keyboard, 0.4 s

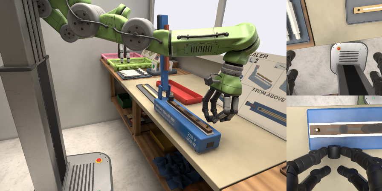R 251 290 516, -15 99 -6, -39 0 92, 18, tips 19 -17 146, 18 17 147, -18 13 145, -18 -14 146. L -115 212 1074, 0 100 0, 22 0 -97, 126, tips 18 74 147, 18 -74 147, -18 -74 147, -18 74 147. Base. Camera 381, 1 39 92, 100 -3 0

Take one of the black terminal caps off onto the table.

R> d24 r15 w20 i3 e8 l10 x3 index 0 2 1 middle 0 1 1 ring 0 -1 1
